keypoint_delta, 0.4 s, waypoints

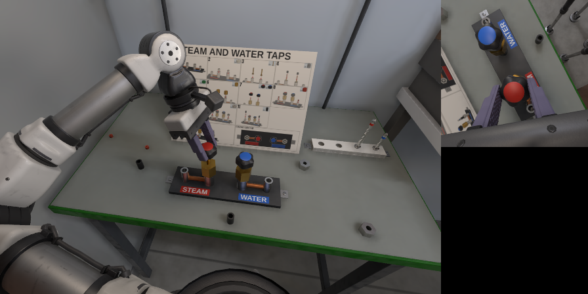R -31 366 349, 31 94 -13, -40 0 -91, 39. Base. Head 8 46. Camera 515, 0 72 70, 100 0 0

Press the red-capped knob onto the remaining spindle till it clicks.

R500510500497501492504501508 B500500500
